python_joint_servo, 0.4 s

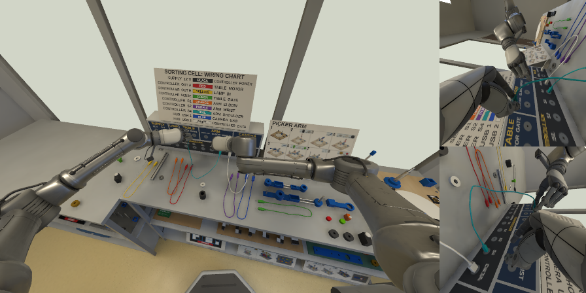R joints 52 40 -73 106 11 -43 5, 694 -28 964, 72 -11 -68, 17 98 3, 16, tips 15 28 134, 16 74 135, 7 47 80, -11 44 71. L joints 37 51 -36 102 108 -31 -91, 701 132 1014, 67 -45 -59, 22 88 -42, 0, tips 17 -40 134, 17 -60 135, 7 -49 68, -11 -47 60. Torso joints 796. Base. Camera 139 -2 1499, 72 -3 -70, -3 -100 0
right.servo_j([0.914, 0.706, -1.276, 1.850, 0.185, -0.752, 0.088])
right.gripper.move(0.016)
right.move_thumb(0.015, 0.028, 0.134)
right.move_index(0.016, 0.074, 0.135)
right.move_middle(0.007, 0.047, 0.080)
right.move_ring(-0.011, 0.044, 0.071)
left.servo_j([0.639, 0.885, -0.633, 1.786, 1.891, -0.536, -1.592])
left.gripper.move(0.000)
left.move_thumb(0.017, -0.040, 0.134)
left.move_index(0.017, -0.060, 0.135)
left.move_middle(0.007, -0.049, 0.068)
left.move_ring(-0.011, -0.047, 0.060)
torso.move(0.796)
base.move(0.000, 0.000, 0.000)

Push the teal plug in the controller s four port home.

right.servo_j([0.989, 0.791, -1.259, 1.998, 0.287, -0.842, 0.094])
left.servo_j([0.686, 0.807, -0.772, 1.779, 1.745, -0.415, -1.493])
left.move_thumb(0.022, -0.072, 0.119)
left.move_index(0.024, -0.029, 0.119)
left.move_middle(0.007, -0.048, 0.068)
left.move_ring(-0.011, -0.046, 0.060)
torso.move(0.797)
